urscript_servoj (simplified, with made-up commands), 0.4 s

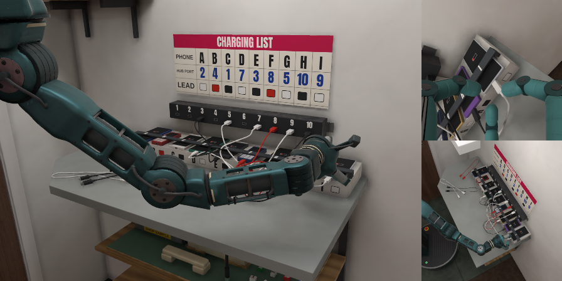R joints 39 42 58 90 -59 94, 696 -255 88, 78 24 -58, -53 -25 -81, 32, tips 0 -25 137, 21 12 136, -21 12 137. Torso joints 606. Base. Camera -91 -786 491, 58 75 -33, 78 -62 -3
servoj([0.6866, 0.7253, 1.0056, 1.5624, -1.0334, 1.6443])
rq_move(200)
set_thumb([0.000, -0.025, 0.137])
set_index([0.021, 0.012, 0.136])
set_middle([-0.021, 0.012, 0.137])
set_torso([0.606])
set_base([0.000, 0.000, 0.0000])

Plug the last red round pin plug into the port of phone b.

servoj([0.6810, 0.6960, 1.1348, 1.4952, -1.2140, 1.2995])
rq_move(132)
set_thumb([0.000, -0.045, 0.152])
set_index([0.039, 0.023, 0.152])
set_middle([-0.038, 0.022, 0.151])
set_base([0.000, 0.000, 0.0007])
